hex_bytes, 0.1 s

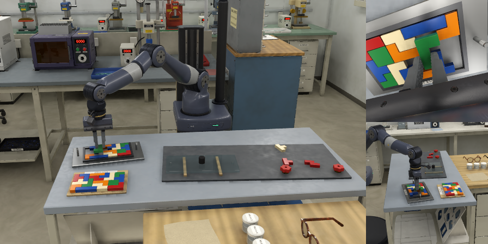R -336 664 1376, 0 100 0, -97 0 -23, 16. Base. Camera 716, 0 38 92, 100 0 0

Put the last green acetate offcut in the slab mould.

7F8801819800800800E51800800800
